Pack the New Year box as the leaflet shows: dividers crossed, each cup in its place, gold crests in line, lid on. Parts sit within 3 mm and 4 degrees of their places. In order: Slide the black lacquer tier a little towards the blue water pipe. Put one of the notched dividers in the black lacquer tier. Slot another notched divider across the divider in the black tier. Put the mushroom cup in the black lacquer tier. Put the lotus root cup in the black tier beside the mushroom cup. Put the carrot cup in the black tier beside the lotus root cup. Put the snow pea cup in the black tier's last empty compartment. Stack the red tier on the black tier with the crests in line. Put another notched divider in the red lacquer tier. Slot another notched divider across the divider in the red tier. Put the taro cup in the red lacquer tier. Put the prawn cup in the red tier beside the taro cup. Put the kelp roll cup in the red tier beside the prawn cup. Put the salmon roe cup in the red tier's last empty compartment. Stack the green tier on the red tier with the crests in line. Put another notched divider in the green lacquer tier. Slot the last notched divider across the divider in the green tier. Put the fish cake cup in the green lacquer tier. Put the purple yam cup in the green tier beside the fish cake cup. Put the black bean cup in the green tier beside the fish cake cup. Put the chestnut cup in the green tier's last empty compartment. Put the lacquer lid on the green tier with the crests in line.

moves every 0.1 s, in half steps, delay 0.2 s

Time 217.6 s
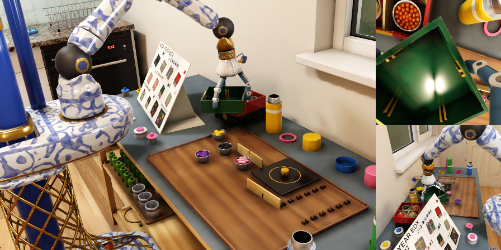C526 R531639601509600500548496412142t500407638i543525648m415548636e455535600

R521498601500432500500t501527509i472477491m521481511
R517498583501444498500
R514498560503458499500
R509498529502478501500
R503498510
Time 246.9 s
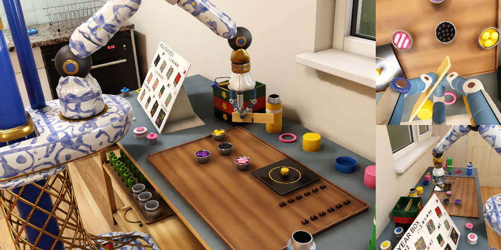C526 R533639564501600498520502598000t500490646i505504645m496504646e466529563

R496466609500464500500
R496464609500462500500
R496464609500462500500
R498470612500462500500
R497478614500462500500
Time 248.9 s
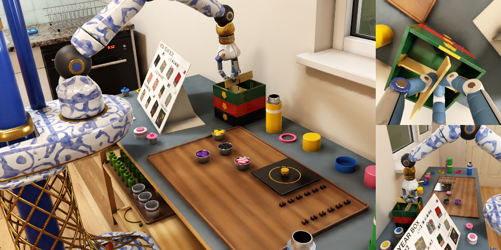C526 R531635628508600505446500584000t500490646i505504645m496504646e465536587

R497504497495500507500
R502506501492500510500
R504506501495500509500
hold
hold
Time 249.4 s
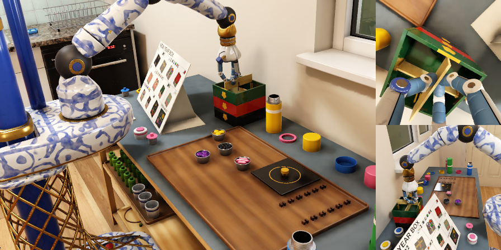C526 R531637628502600501446500584000t500490646i505504645m496504646e467539588

hold
R500500500498500499500
R500502500
R500510500
R500516500
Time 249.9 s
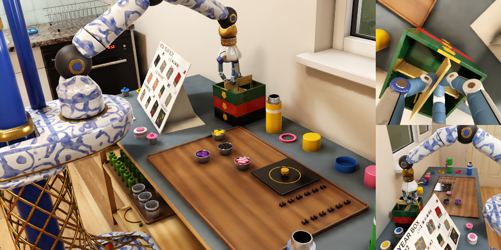C526 R531637628502600500446501584000t500490646i505504645m496504646e467540588

R500512500
hold
hold
R500510500
R501522503
R501528503
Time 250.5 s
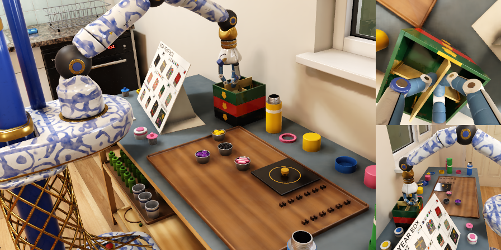C526 R531639628502600500446501584000t500490646i505504645m496504646e468541589

R502526501
R500516500
hold
R500500500
hold
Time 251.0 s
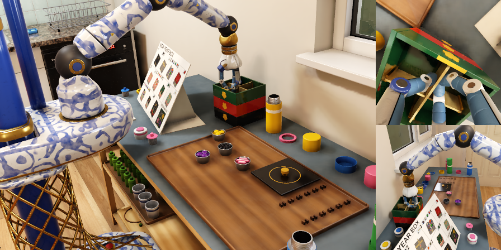C526 R531645628502600500446501584000t500490646i505504645m496504646e469544590

Rt500521487i475485480m524485479
Rt500508496i491494494m509494494
Rt500499500i501500500m499500500
Rt500499500i501500500m499500500
Rt500499499i501501499m499501499
Rt500499499i501501499m499501499
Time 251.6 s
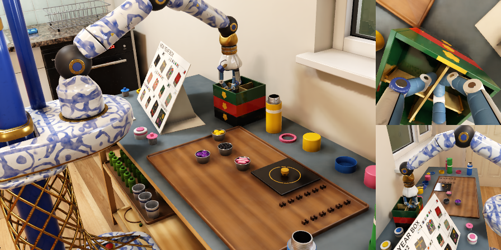C526 R531645628502600500446501584003t500488647i507505646m494505646e469544590

Rt500496500i504502500m495502500
Rt500495500i505502501m494502500
Rt500497500
Rt500501500i504501501m496501500
Rt500501500i504501501m496501501
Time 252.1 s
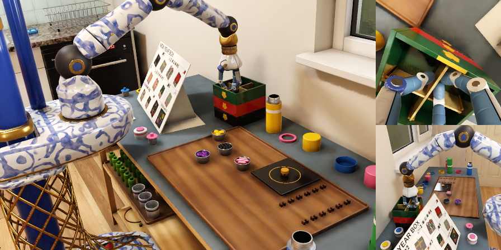C526 R531645628502600500446501584012t500483646i510507645m490507646e469544590

R500492500m495501502
R500482500i505501501m495501502
R500466500i504501501m497501501
R500454500i501500500m500501500
R500448500i499500500m501500500
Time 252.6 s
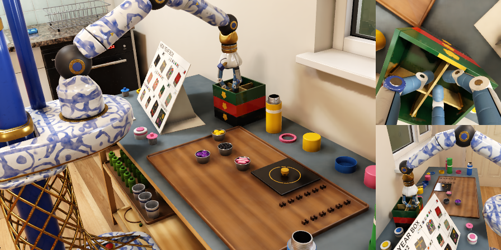C526 R531641628502600500446501584018t500484646i515508647m485508647e468542589

R500452500
R500468500
Ri499500500
hold
hold
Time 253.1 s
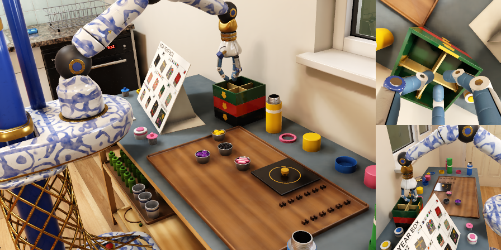C526 R531632628502600500446501584017t500484646i514508647m486508647e466538588

R500498466t500494500i505503500m495503500
R498496429t500488500i510506500m490506500
R498496399499502502500t500484500i514508500m486508500
R498498389i511506500
R499504387499502502500i507504500
R497510384499504502500
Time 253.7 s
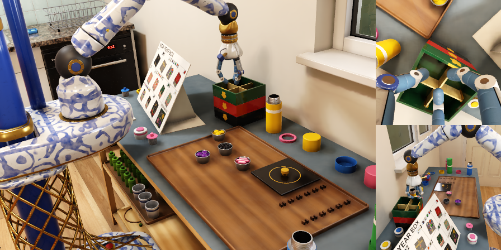C526 R531632613502600500447501585042t500470646i525514646m475514647e465531578

R497520384
R498528389
R497536390499502502500e507498458
R497540392
R498542395500502500500
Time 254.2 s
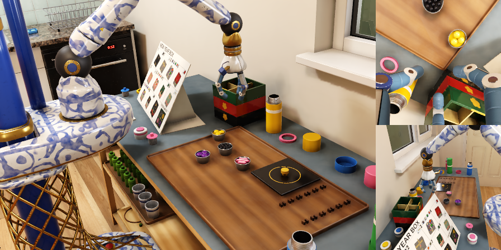C526 R530637583501600500449500586051t500467646i529517647m471517647e465528564

R499544391498502499500
R499546393497504501500
R498548395
R498550395500502500500
R498546399500502500500
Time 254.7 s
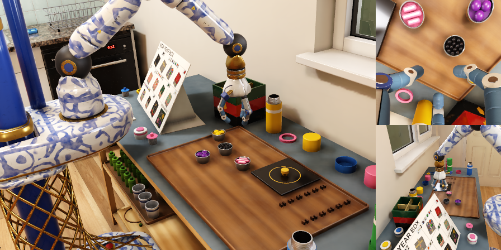C526 R530650552500600500451500587051t500466646i529517647m471517647e469532551

R498540412
R497532433
R498518463
R498506487
hold
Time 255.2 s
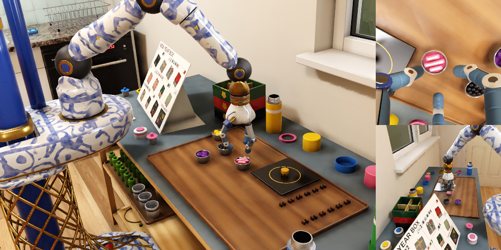C526 R529659533500600500452500588051t500466646i529517647m471517647e472539540

hold
R503520499500502500500
R503540497
R503542497
R501528498
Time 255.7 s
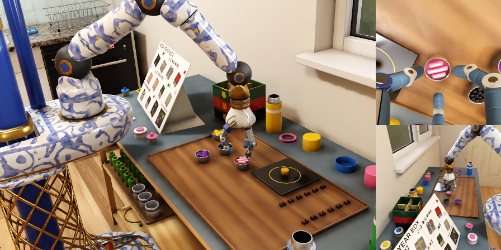C526 R529663532500600500453500588051t500466646i529517647m471517647e474542539

R500514500
hold
hold
Rt500502500i498499500m503498500
Rt500508500i493496500m508496500
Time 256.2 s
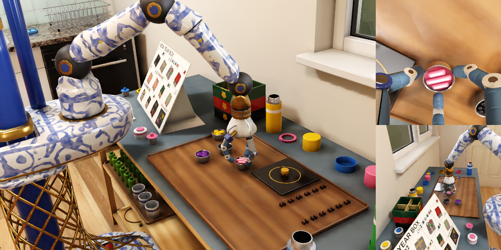C526 R530667532500600500453500588050t500467646i529517647m471516647e475544539

Rt500511500i490494500m511494500
Rt500503500i495497500m502499499
Rt500502499i495497498m506496497
Rt500503498i493496496m508495496
Rt500503498m507496497
R500502500t500505498i492496497m508495497
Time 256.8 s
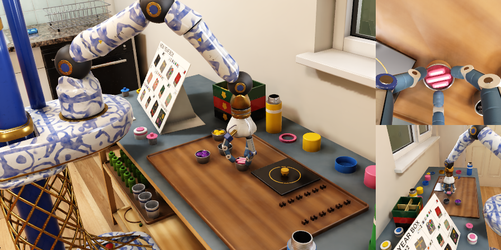C526 R530667532500600500453500588040t500472646i525514647m476514646e475544539

Rt500505499i493496498m508496498
R500500500t500505499i491496497m509495497
R500496500i490495497m510495497
R500490500t500506498i489494496m511494496
R500478500t500507498i488494496m512494495
R500466500
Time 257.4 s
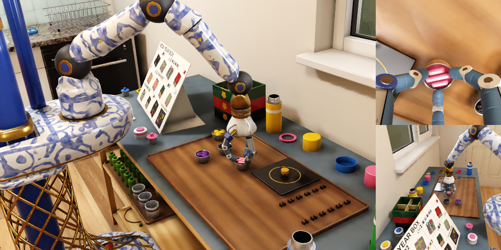C526 R530666532500600500453500588036t500474646i523513646m477512646e475543539

R500460500
R500472500
R501488498
hold
hold
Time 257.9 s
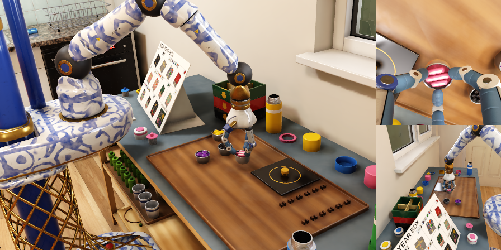C526 R530659532500600500453500588036t500474646i523513646m477512646e472539539

hold
hold
R498482529500502500500
R497462561500504500500
R496448586498504499500
R497442595500504500500
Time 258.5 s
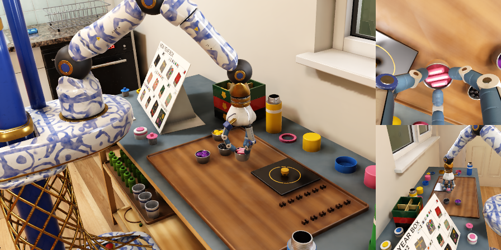C526 R529656538500600500454500589036t500474646i523513646m477512646e471536543

R497440597500504500500e476464561
R498440599500506500500
R497442601500506500500
R497444601502506501500
R497448603502506501500
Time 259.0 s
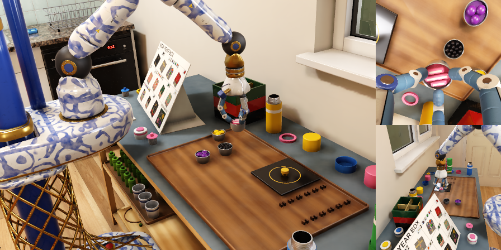C526 R529640563501600499458501591036t500474646i522513646m478513646e465527558

R497452603
R498456606500504500500
R497460607500506500500
R496464611502506501500
R496468611502506501500
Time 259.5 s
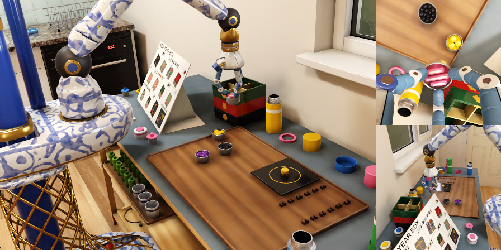C526 R528628591500600499462501593036t500474646i522513646m478513646e460524570

R498476612500506500500
R497482614500506500500
R497498614500506500500
R496512609503506499500
R496526592503504499500
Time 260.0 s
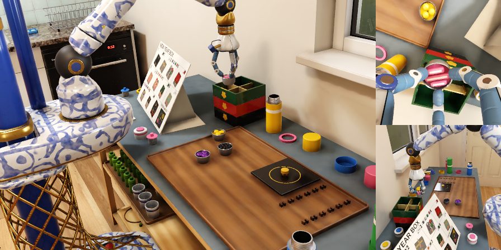C526 R527623620500600499468501595036t500474646i522513646m478513646e461530584

R497530567
R500520536500502500500
hold
R500500500
hold
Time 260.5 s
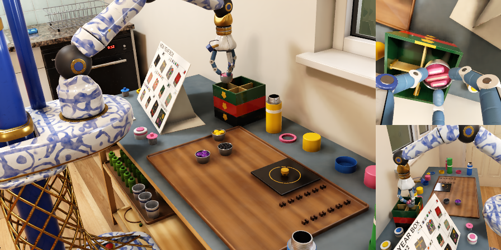C526 R526628635500600499470501595036t500474646i522513646m478513646e463538593

R501502498503500499500
R500518500
R497536501504498501500
R497548503
R500548500
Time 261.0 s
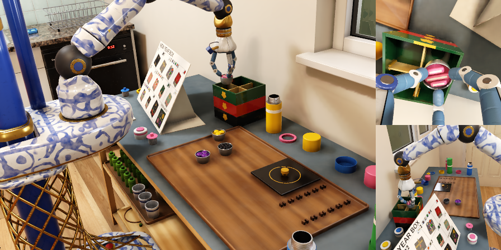C526 R526632635500600501470499595036t500474646i522513646m478513646e464539592

R500540500
R500528500t500507497i491494496m510494496
R498514499t500505498i493496497m508495497
hold
hold
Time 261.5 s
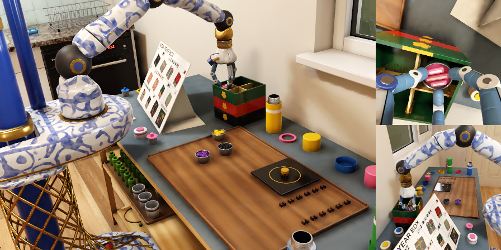C526 R526641635499600501469499595036t500473646i523513646m478512646e466542593

hold
Rm508496497
Rt500503499i496497498m505497498
Rt500499500i500500499m500500499
R500492500t500493500i506504500m493504500
R500484500t500492500i507504500m492505500
R500476500t500494500i506504501m493504501
R502470501t500498500
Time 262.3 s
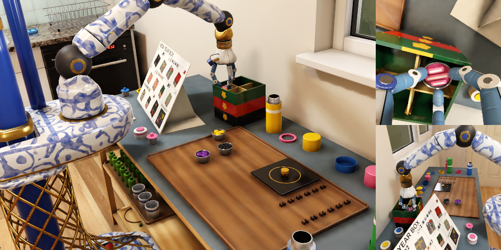C526 R526640635499600501469499595043t500469646i525515646m475514646e466542593

R504464501
R506462502
R505476504
hold
R500500500
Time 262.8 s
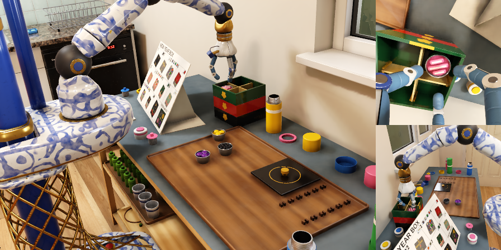C526 R527632636500600501469499595052t500466646i529517647m471517647e465539592

hold
hold
hold
R490498469500502500500
R479498435500504500500
R470498408500506500500
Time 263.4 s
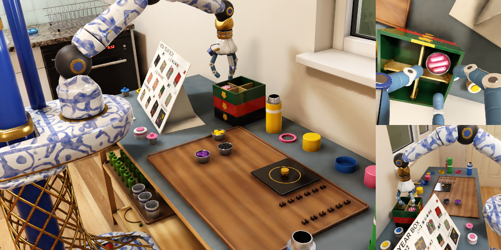C526 R526632632500600501470499595052t500466646i529517647m471517647e464538591

R464504400498506499500
R462510393498506499500e471450456
R462516393499504502500e475458457
R466524396499504502500
R467532398499506502500
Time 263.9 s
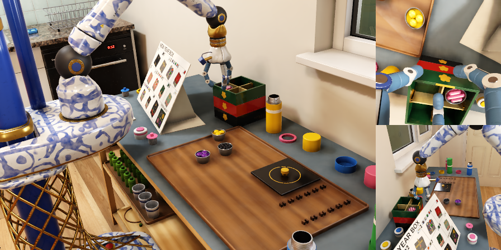C526 R516634605500600501475499597052t500466646i529517647m471517647e457524579

R466536400497506501500
R465538398498506499500
R465540398
R467540398499506502500
R466542400499506502500
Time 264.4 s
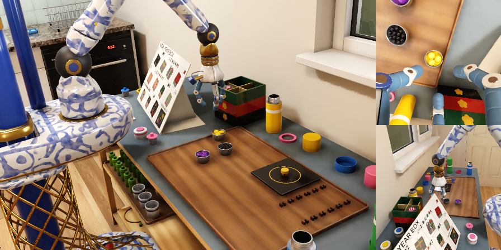C526 R508643581501600501479499598052t500466646i529517647m471517647e456519567

R466544400
R465546402498504499500
R468548405498506499500
R474544420
R480536439499504502500
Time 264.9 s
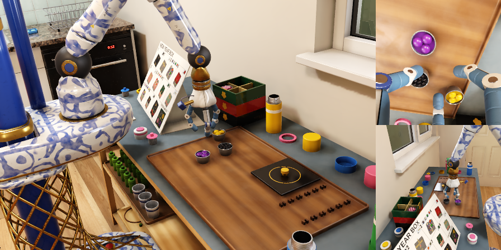C526 R500655556501600501484499599052t500466646i529517647m471517647e459521554

R487520465
hold
hold
hold
R504518501
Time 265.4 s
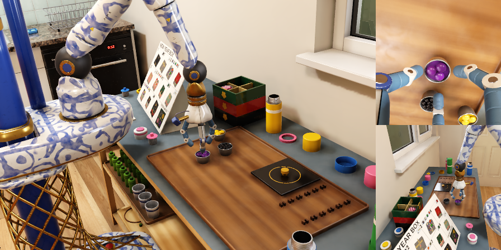C526 R497660547500600500485500599052t500466646i529517647m471517647e461524549

R506536500498500499500
R506536500
R504524501
R500512500
hold
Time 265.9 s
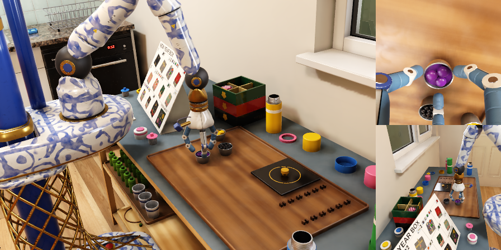C526 R498666547500600500486500599052t500466646i529517647m471517647e466528550

hold
Rt500502500i498498500m503499500
Rt500508500i493495500m508496500
Rt500511500i490494500m511494500
Rt500511500i492496500m511494500
Rt500500499i496498498m503498498
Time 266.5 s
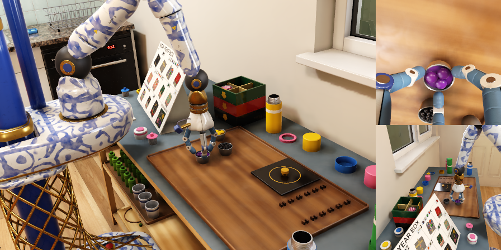C526 R498667547500600500486500599041t500473647i526515648m475515648e466529550

Rt500501498i493496496m507496496
Rt500507497i488493495m512493495
Rt500509498i488493496m512493496
R500502500t500509498i487493496m513493496
R500502500t500510497i485492495m514492494
R500498500t500511496i484491494m515491493
R500490500
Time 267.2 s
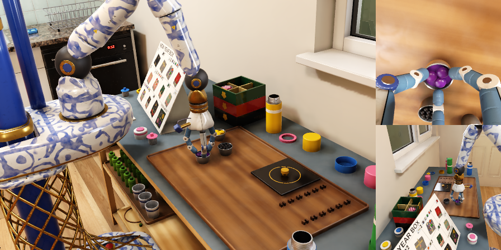C526 R498666548500600500485500599035t500475646i523513647m478513647e466529550

R500480500
R500466500
R500458500
R500472500
R500490500
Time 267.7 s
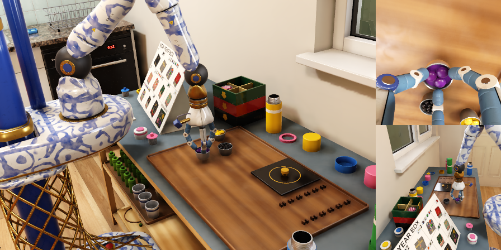C526 R498660548500600500485500599035t500475646i523513647m477512647e462524550

hold
hold
R510488519500518500500
R522476540500540500500
R532464563501560498500
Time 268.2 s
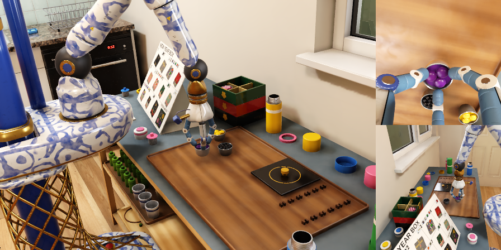C526 R498658549500600500490500600035t500475646i523513647m477512647e461523551

R538458576501574498500
R543452582500582500500
R544448584502584501500e482498579
R545446587503586499500e482500574
R544446584501584498500
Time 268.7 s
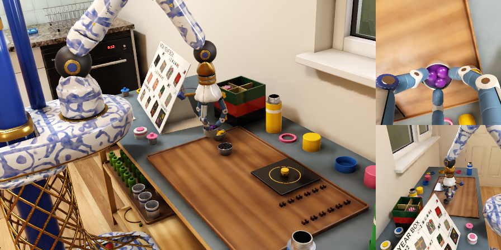C526 R509647568500600500553500585035t500475646i523513647m477512647e457521569

R544446584500584500500
R542446583500584500500
R544446584501584498500
R545446582501584498500
R546450585503586499500
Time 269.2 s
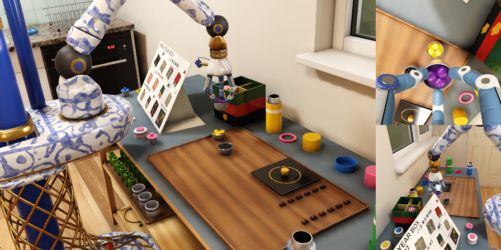C526 R520633590500600499597500525035t500475646i523513647m477512647e453523585

R545460587503588499500
R545478587501588498500
R543498582501584498500
R534516564501564498500
R523524542501544498500
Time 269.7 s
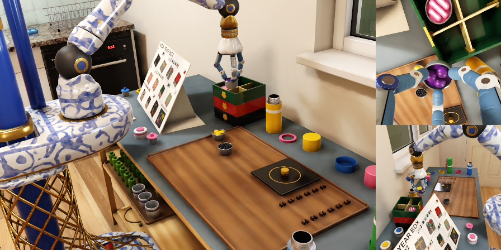C526 R533625614500600500583500444035t500475646i523513647m477512647e456535599

R511516521501524498500
R504506506
hold
hold
hold
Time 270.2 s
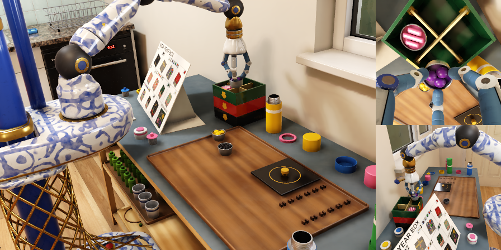C526 R535628618500600499574499432035t500475646i523513647m477512647e459541602

R503518503502500501500
R509538505501500503500
R507548505501500503500
R502548501
R498540499
R500528500
